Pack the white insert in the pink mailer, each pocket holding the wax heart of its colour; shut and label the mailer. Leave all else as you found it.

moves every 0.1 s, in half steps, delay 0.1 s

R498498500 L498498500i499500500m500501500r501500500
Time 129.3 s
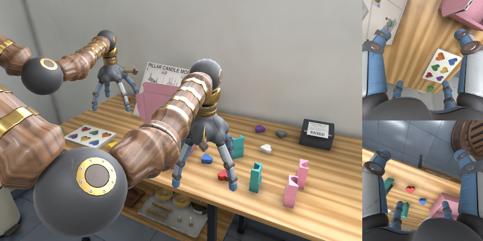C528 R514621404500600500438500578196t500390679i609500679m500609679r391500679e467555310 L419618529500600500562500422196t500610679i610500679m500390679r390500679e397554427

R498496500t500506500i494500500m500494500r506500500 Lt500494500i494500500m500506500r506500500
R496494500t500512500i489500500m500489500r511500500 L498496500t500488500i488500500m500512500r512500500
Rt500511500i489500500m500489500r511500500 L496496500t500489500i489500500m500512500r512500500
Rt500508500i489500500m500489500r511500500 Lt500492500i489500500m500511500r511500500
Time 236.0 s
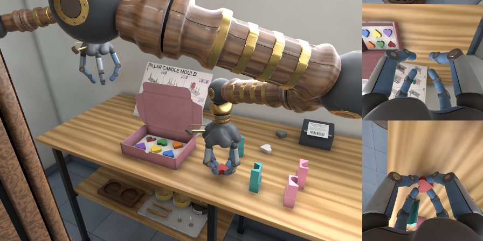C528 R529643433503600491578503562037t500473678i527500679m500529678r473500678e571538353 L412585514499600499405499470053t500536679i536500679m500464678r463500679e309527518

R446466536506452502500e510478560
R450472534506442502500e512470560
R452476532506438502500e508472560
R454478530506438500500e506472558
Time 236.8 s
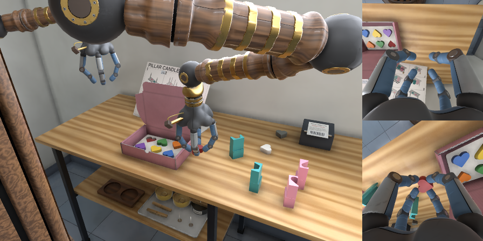C528 R508632449506600503502496600037t500473678i527500679m500529678r473500678e573526379 L412585514499600499405499470053t500536679i536500679m500464678r463500679e309527518

R454484532506438496500
R454488532506438494500e487470574
R454490532506438492500e485468576
R454492532506436492500e479466578
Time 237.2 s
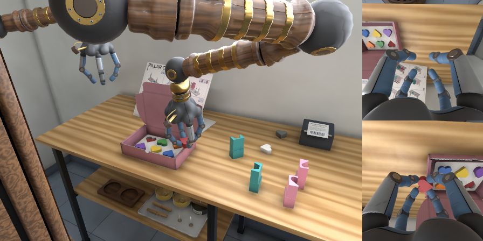C528 R498629456507599511456493589037t500473678i527500679m500529678r473500678e571519395 L412585514499600499405499470053t500536679i536500679m500464678r463500679e309527518

R454496532504438490500
R454498534504438488500
R454498534506438488500
R454500534504438488500
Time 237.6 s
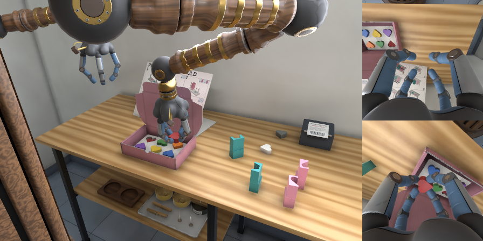C528 R486628465508598519416497553037t500473678i527500679m500529678r473500678e564513412 L411585514499600499405499470053t500536679i536500679m500464678r463500679e309527518

R456502536504440486500e457468582
R458502538504440484500e455466580
R458504538504440484500e449472576
R458504542504440482500
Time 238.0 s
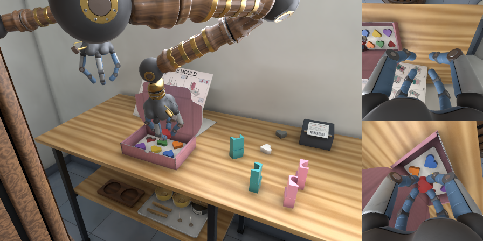C528 R477629474509596526401507510037t500473678i527500679m500529678r473500678e554507429 L411585514499600499405499470053t500536679i536500679m500464678r463500679e309528518

R454504548504446484500
R452506554502454486500
R450508558502468490500
R450508558502482494500e442502556
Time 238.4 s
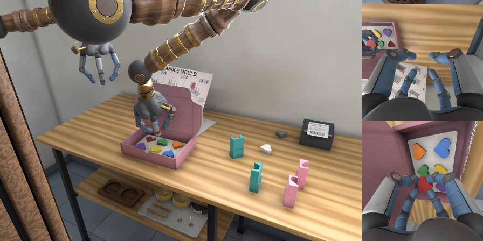C528 R467631485510595530404517477037t500473678i527500679m500529678r473500678e541504444 L411585514499600499405499470053t500536679i536500679m500464678r463500679e309528518

R462506546502492498500
R476502530
R488500512
hold
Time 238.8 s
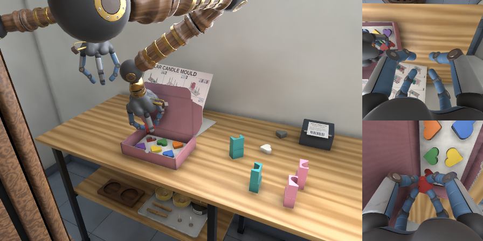C528 R460632494510594532406519472037t500474678i527500679m500529678r473500678e534505450 L411585514500600499405499470053t500536679i536500679m500464678r463500679e309527518

hold
hold
hold
hold
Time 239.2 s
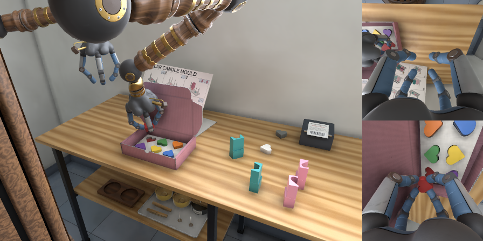C528 R459632494510594532406519472037t500474678i527500679m500529678r473500678e534505450 L411585514500600499405499470053t500536679i536500679m500464678r463500679e309527518

hold
R502498496
R504498496i485500493m500485493r513502494
hold
hold
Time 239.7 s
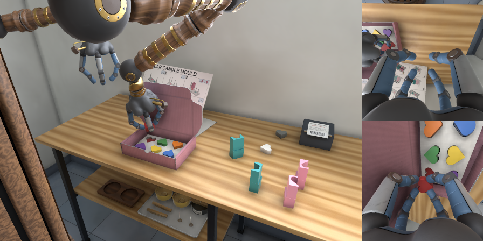C528 R460632494510594532406519472037t500474678i527500679m500529678r473500678e535505450 L411585514500600499405499470053t500536679i536500679m500464678r463500679e309527518

hold
R500506496498500498500
R500516496
R502526498496500500500
R504534498494500500500
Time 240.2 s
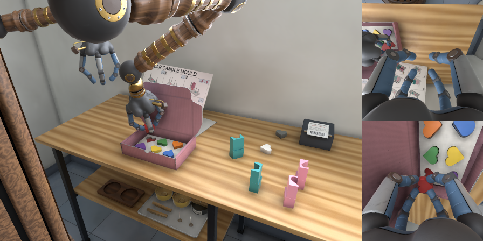C528 R460635494511595530406520472037t500474678i527500679m500529678r473500678e533507451 L411585514500600499405499470053t500536679i536500679m500464678r463500679e309527518

R502538498
R500538496498500500500e488524508
R500528496e490520506
R500518498e496516502
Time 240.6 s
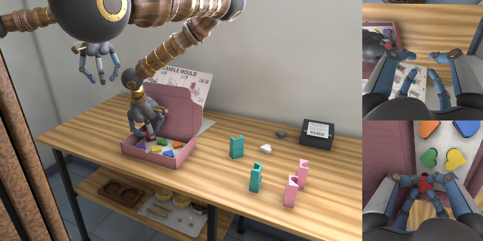C528 R460643494511596527406519471037t500474678i527500679m500529678r473500678e531512452 L411585514500600499405499470053t500536679i536500679m500464678r463500679e309527518

R500510498
R502506498
hold
Rt500507497i489501495m500489495r509501496
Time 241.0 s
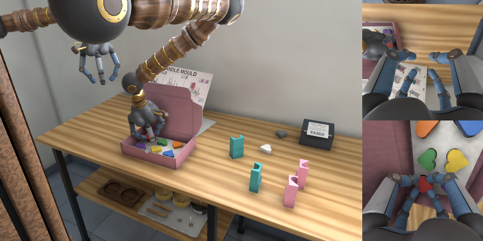C528 R460645494511596528406519471037t500473678i527500679m500530678r472500678e531514452 L411585514500600499405499470053t500536679i536500679m500464678r463500679e309528518

R500498496t500502499i496500498m500496498r503500499
Rt500499500i501500500m500501500r499500500
Rt500499500i501500500m500501500r499500500
Rt500498500i502500500m500501500r498500500
Rt500498500i502500500m500502500r498500500
Rt500497500i503500500m500503500r497500500
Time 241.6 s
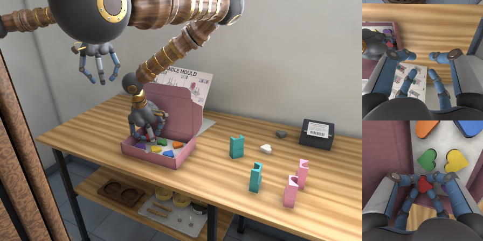C528 R460645494511596528406519471042t500471679i530500679m500532679r470500679e531514452 L411585514500600499405499470053t500536679i536500679m500464678r463500679e309528518

R500498498t500497500i503500500m500502500
Rm500499500
Rt500498500m500499500r499500500
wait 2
R500490496 L510496496502506500500
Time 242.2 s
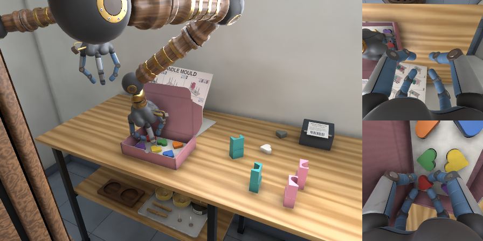C528 R460645494511596528406519471046t500467679i533500679m500533679r467500679e531514452 L411585514500600499405499470053t500536679i536500679m500464678r463500679e309528518

R500476494 L522496494502512500500
R504458488 L536494492500524500500
R506442480498500502500t500497500i503500500m500503500r497500500 L548492490500538500500
R512426468496502502500i504500500m500504500r496500500e522436482 L554492490500550500500
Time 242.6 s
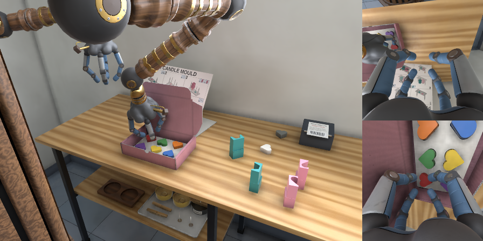C528 R460637492510596527406518471048t500466679i533500679m500533679r467500679e534507450 L418584513500600500401500488053t500536679i536500679m500464678r463500679e316526522

R520416460496504502500t500497500e532426472 L554492490500558498500
R526408452494508504500e538420460 L552492490502560498500
R534406448490510506500e542416448 L552492488502560500500
R540404450488512508500e542410438 L554492490502562500500
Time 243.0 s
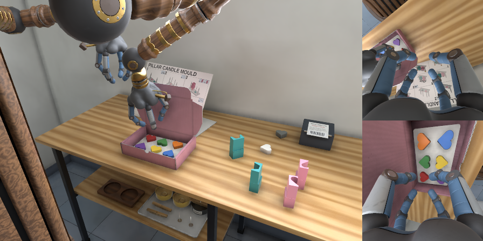C528 R467615481508597521404513476054t500463679i537500679m500537679r464500679e542490442 L432583512500600500407500538053t500536679i536500679m500464678r463500679e328523527

R546404456488514508500e543408428 L556494492500562500500
R550404466488516508500e551434416 L558496492500560498500
R556406476486516508500e557458406 L560496492502556498500
R566410486484516508500e551464406 L560498492502546500500
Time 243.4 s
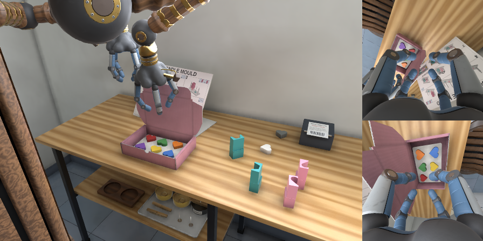C528 R479594474505599512401506487054t500463679i537500679m500537679r463500679e553475424 L444582511500600500433500574053t500536679i536500679m500464678r463500679e341520530

R576418499484514508500e549488410 L560500494502534500500
R584436515486514506500e543508426 L548500496502520498500
R588456527488514506500e528506446 L532502496500510498500
R582476535492510504500e516506468 L514502496
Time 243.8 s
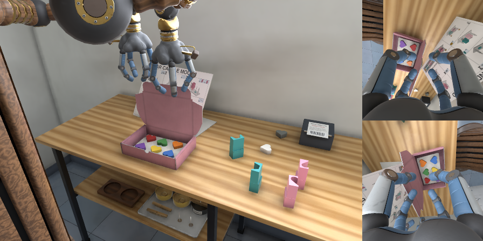C528 R497582478500600502400500497054t500463679i537500679m500537679r463500679e562472407 L454583510500600500444500583053t500536679i536500679m500464678r463500679e351519531

R570490537496506502500e510512484
R550500528498502500500
R532504516
R514504506
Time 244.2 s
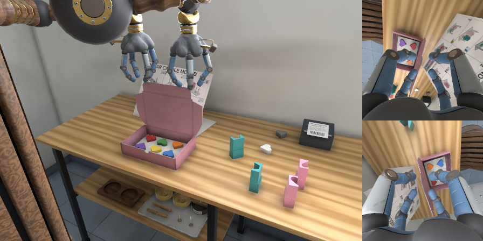C528 R507583483500600500400500498054t500463679i537500679m500537679r463500679e564474404 L454583511501600501443500582053t500536679i536500679m500464678r463500679e352519531

L498498498
R498498498
hold
hold
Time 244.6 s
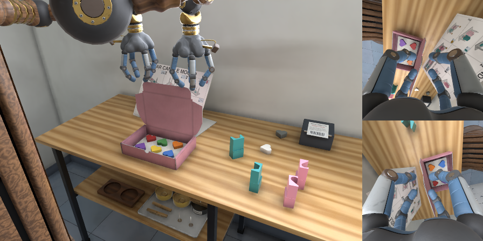C528 R507583483500600500400500498054t500463679i537500679m500537679r463500679e564474404 L454583511501600501443500582053t500536679i536500679m500464678r463500679e352519531

hold
hold
hold
R496498500
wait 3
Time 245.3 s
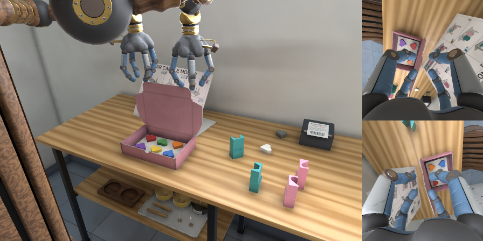C528 R507583484500600500400500498054t500463679i537500679m500537679r463500679e564474404 L454583511501600501443500582053t500536679i536500679m500464678r463500679e352519531

R498504496 L498504498
R498514496 L498514498
R498530496500502498500 L498530498502500500500
R498546496e502528516 L498546498
R498562496e504536516 L500562498
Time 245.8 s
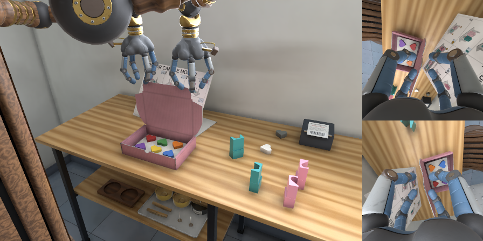C528 R507587483501600500400501499054t500463679i537500679m500537679r463500679e564478406 L454588510500600501443499582053t500536679i536500679m500464678r463500679e352523531

R498570498502500500500e502546520 L500570498
R498568498502506500500e502546518 L498568498500494500500
R496558498502512500500e500544518 L500558498500488498500
R496544498502518500500e498534516 L500542496502480498500
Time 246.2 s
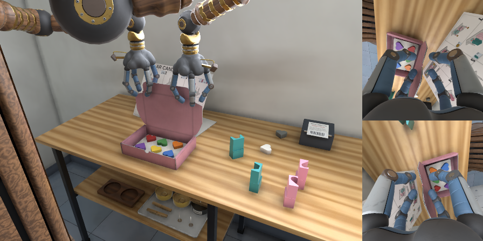C528 R507604483501600501400500503054t500463679i537500679m500537679r463500679e565487409 L454604510500600501440500580053t500536679i536500679m500464678r463500679e351531529

R496528498504526498500 L498528494504474498500
R494514496508530498500 L498514494506470494500
R494506492512532498500 L498506492508470490500e488512496
R494502490516530496500 L496502490512470488500e488510496
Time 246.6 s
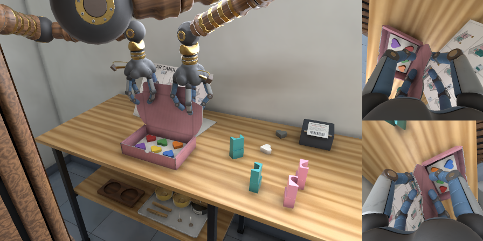C528 R506608483502600506403501525054t500463679i537500679m501537679r463500679e565490409 L454608510504600505424499565054t500537679i536500679m501464678r463500679e350535528

R492500488518528494500 L494500488516472488500
R490502488520528492500 L494500486518472488500
R490502490520528490500m496500500 L496502486518472488500m495499501
R488502490520528490500 L500502486520472488500
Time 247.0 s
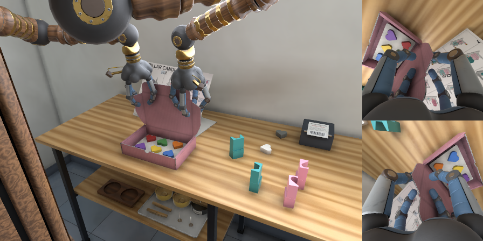C528 R505608481511598519410501544055t500463679i537500679m505537679r463500679e566492407 L454608508510598520412499548053t500537679i536500679m505464678r463500679e348539526

R484502492520528490500t500501500m494500500 L502502484520472490500
R480502494520528488500m493501500e492534526 L506502482520472490500m492498501
R478502498520528488500m492502501e486534538 L510500480520472490500m492496501
R474500500520526492500m491503502 L514500478516474488500m491494502
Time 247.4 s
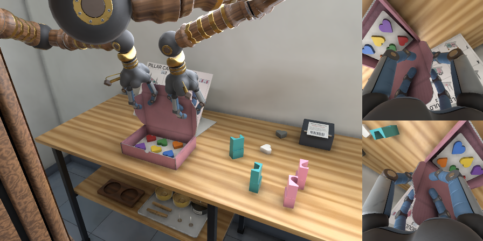C528 R502609480522593529419501559052t500462679i537500679m504533677r463500679e565498411 L454609505511593534405500532051t500538679i536500679m505467678r463500679e354543525

R474496502518524498500t500502500m491505502 L514498480512476486500m490493502
R476496502514518504500m491506502 L512498482506482486500t500497499m490492502
R484494502510510506500t500504499m493506502 L510496488502490488500
Rm495507502 L504496494m493493502
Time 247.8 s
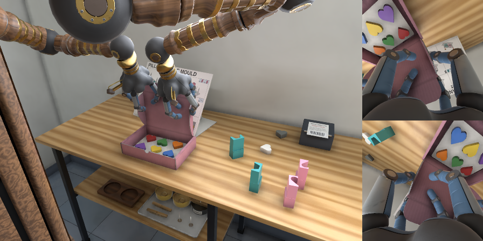C528 R498608481526590536429493570053t500461680i537500679m498534678r462500679e565504412 L457608502514589543402507518054t500539680i536500679m499465678r461500679e357548524

R496500498500498498500t500505498 L498498498500502502500t500496498m494493502
R504502498492492496500t500505498m497507502 L494500502498508510500t500495498m495493502r503499499
R510502496486486496500t500505498m498507502r503500499 L490500508494514514500t500495498m496493502r504499499
R516500496482480500500m499505501 L488500512488520514500m498495502r505500499
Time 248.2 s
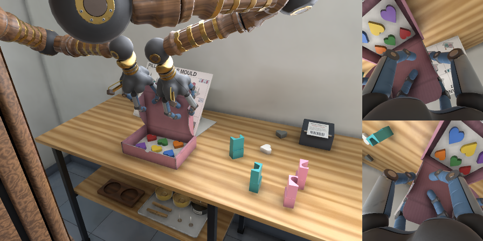C528 R499608480526590534426496567056t500463679i537500679m497538679r461500679e565501412 L456608503513590541402504522057t500538679i536500679m496462679r460499679e356545524

R518498496480476506500t500504498m500503501r503500499 L486500514484524512500m499497501r505501499
R518496498480474510500m503498499r503500499e506454478 L488498514482526510500t500496499m500499500r504502499e466470510
R516496500480474512500m504496499r501500500 L490496514480526510500m503503499
R512496502482474512500m503496499r499500501 L492496512480524510500m504505499r500501500
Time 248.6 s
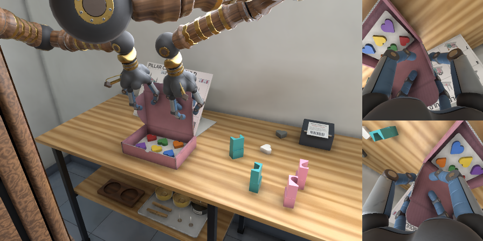C528 R503609480517595525415501553056t500465678i537500679m497540680r464500678e566492408 L454609505511595528408499540057t500535678i536500679m495458680r465500678e350539526

R510498502484478510500t500501500 L496498510482522508500t500499500m504504499r498500501
R508498502488484508500t500500501r499500500 L496498508488516504500t500501500m502503499
R504498500492490504500t500498501 L496498504492510502500
R500498498 L498498500496504502500t500502501
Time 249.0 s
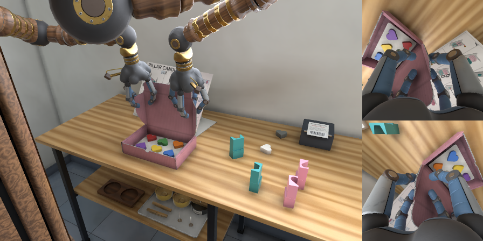C528 R505609480507598516408500539052t500466678i537500679m499538679r463500679e566489407 L453609507509598515415500552052t500534678i536500679m500463679r464500679e347537527

R498498498t500498500 Lt500502501
hold
hold
R498486498 L498488498
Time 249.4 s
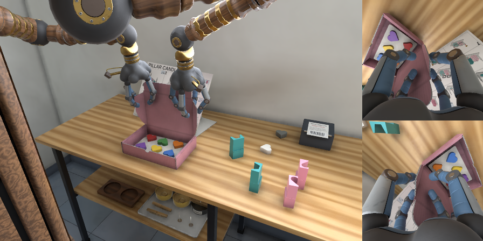C528 R505608480507599515408501539055t500464679i537500679m500538679r463500679e566489407 L453608507509599514415500553054t500536679i536500679m500463679r464500679e347537527

R498470498e500478494 L498472498
R498446496e498458488 L498448496
R498426496e496448484 L498428496
R502414492500500502500e498440470 L500414496
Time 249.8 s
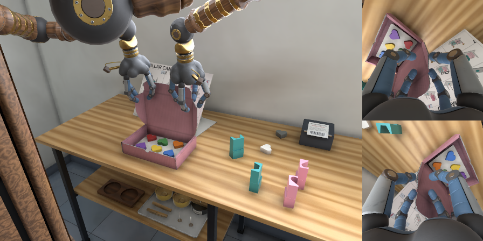C528 R505598480507599515408501539055t500464679i537500679m500538679r463500679e565480404 L453598507509599514415500553054t500536679i536500679m500463679r464500679e347532528

R508416486502500502500t500497500i503500500m500502500r497500500e500442458 L504410494t500503500i503500500m500498500r497500500
R526438470504502500500t500495500i505500500m500504500r495500500e512472438 L512420492500492500500t500508500i508500500m500492500r492500500
R546466458508504500500e531518410 L522438490496484500500t500513500i513500500m500487500r487500500
R570506459514506500500e539544392 L536458488494472500500t500516500i517500500m501484500r483500500
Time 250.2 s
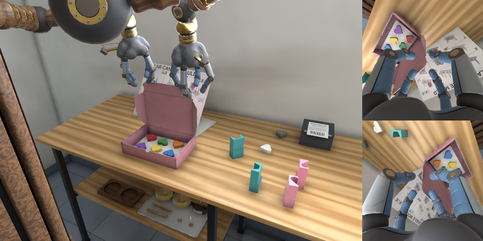C528 R512584474507598520408498540063t500459679i541500679m499541679r459500679e568474389 L456580506508599513411501546074t500547679i546500679m500454679r454500679e352524530

R584538467518508498500 L544474488492462500500t500517500i518500500m500482500r482500500
R580556489518508498500 L548488488492456498500t500515500i516500500m500484500r484500500
R564558506514506498500 L546496490492452498500e558502496
R542548514508504498500 L544504492490450500500e554474500
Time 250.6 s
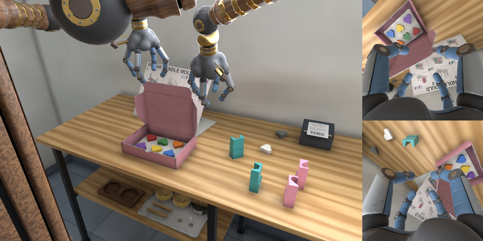C528 R529596473509595530411494544063t500459679i542500679m499541679r458500679e574485372 L467578503505599509401503513108t500564679i563500679m500437679r437500679e365524530

R522532512504502498500 L544506494490450500500e548472500
R506516506 L544506494492454500500e552494494
L544510492494458500500e552512490
L542518492496468498500e544514490
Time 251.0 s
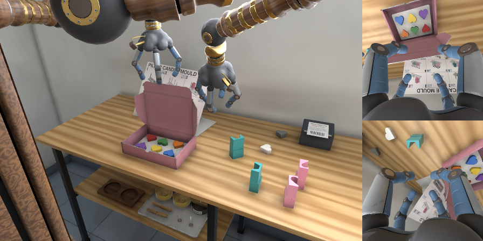C528 R531599474509595531411494545063t500459679i542500679m499541679r458500679e575489372 L476580502501600504402502481110t500565679i564500679m500436679r436500679e376521530

L538526494498478498500e536518490
R498498500 L528542498
L516558500500496500500
L506572502
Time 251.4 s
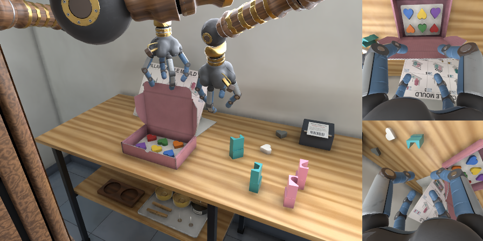C528 R531599474509595531411494545063t500459679i542500679m500541679r458500679e575489372 L483589502501600503404502471110t500565679i564500679m500436679r436500679e382526527

L500580502500500498500e496540492
L498576500
L498566502
L498548500
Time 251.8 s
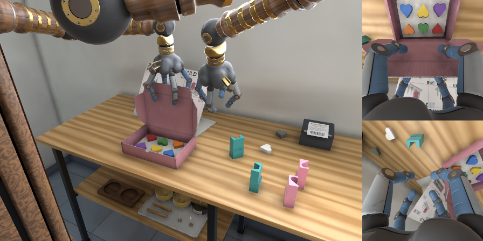C528 R531599474509595531411494545063t500459679i542500679m500541679r458500679e575489372 L484607502501600503404502471110t500565679i564500679m500436679r436500679e382535525

L498530500
L496512500
L496502500
hold
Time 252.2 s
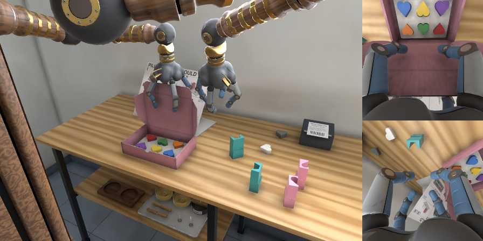C528 R531599474509595531411494545063t500459679i542500679m500541679r458500679e575489372 L484610502501600503404502471110t500565679i564500679m500436679r436500679e381537525

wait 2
L498502500
L498508500
L498516500
L498520502
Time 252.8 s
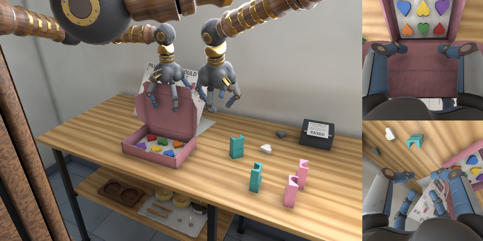C528 R531599474509595531411494545063t500459679i542500679m499541679r458500679e575489372 L484612502501600503404502471110t500565679i564500679m500436679r436500679e381538524

L498518504502500498500
L498512502506500496500e498500500
L498504502510500494500
L498498502514500492500
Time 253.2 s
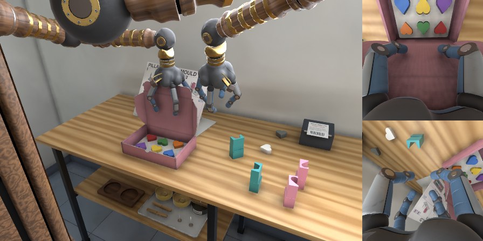C528 R531599474509595531411494545063t500459679i542500679m499541679r458500679e575489372 L484615503503600506404505471110t500565679i564500679m500436679r436500679e381539524

L498498502518500490500
L498496500520500488500
L496498496522500488500
L494500496522500488500
